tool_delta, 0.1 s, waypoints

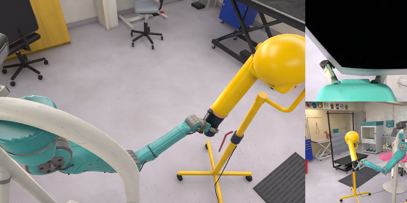R 388 1035 738, 63 67 38, 65 -19 -73, 90. Camera 1819, 2 74 67, 100 -3 0

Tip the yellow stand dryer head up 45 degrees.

R488497414503491500491
